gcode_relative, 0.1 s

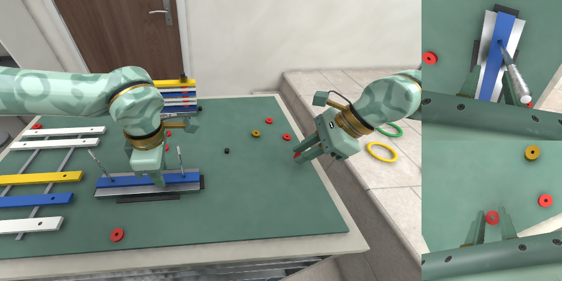R 453 -254 63, 13 45 -89, 97 -25 1, 24. L 419 95 60, 0 0 -100, -100 0 0, 38. Base. Head -4 46. Camera 175 -6 424, 69 -5 -73, -7 -100 0

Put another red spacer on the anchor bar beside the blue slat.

T1 G91 G1 X-3.2 Y20.0 Z9.0 A-0.3 B0.3 C-0.1 S18.4
T2 G91 G1 X5.1 Y9.4 Z10.9 A-0.6 B-0.7 C1.9 S44.2
